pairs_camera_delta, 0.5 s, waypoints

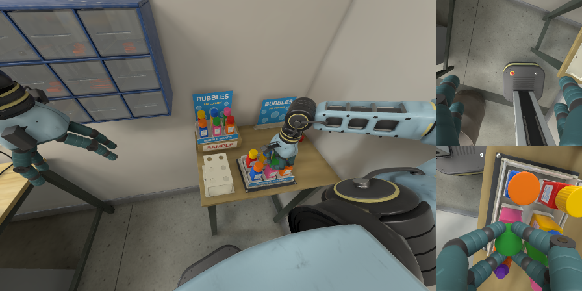R 215 63 546, 0 66 75, -38 -70 61, 5, tips 19 -11 130, 19 10 130, -19 9 129, -19 -10 130. L -306 33 316, 0 66 76, 89 -34 30, 112, tips 19 66 131, 19 -66 131, -19 -66 131, -19 66 131. Base. Camera 577, 0 -65 -76

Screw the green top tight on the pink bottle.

R: position x=+0 y=+1 z=+1 rotation rx=+0.2 ry=+21.2 rz=+24.5 grip=-5 thumb thumb_x=+0 thumb_y=+8 thumb_z=-3 index index_x=+0 index_y=-15 index_z=-7 middle middle_x=+0 middle_y=-13 middle_z=-6 ring ring_x=+0 ring_y=+14 ring_z=-6 | L: position x=-1 y=+0 z=+0 rotation rx=+0.1 ry=+0.0 rz=+0.0 | base forward=+0 left=+0 turn_left=+0.0
